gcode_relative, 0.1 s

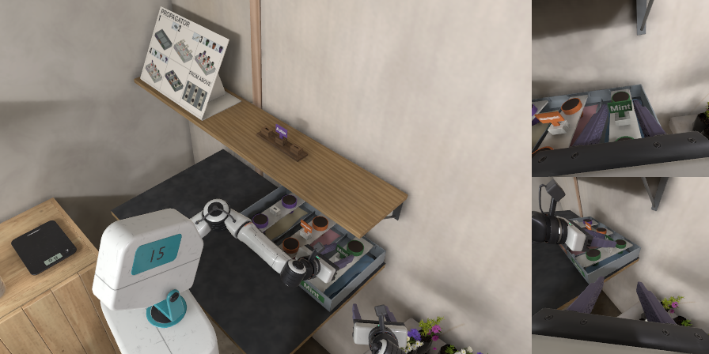R 566 -253 1017, 52 63 -57, 77 -64 0, 76. L 655 -37 992, 90 13 -42, 15 -99 0, 60. Base. Camera -77 -660 2153, 43 61 -66, 82 -57 -1

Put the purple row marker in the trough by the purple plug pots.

T2 G91 G1 X-5.2 Y-0.6 Z2.8 A0.1 B0.2 C0.0 S60.2
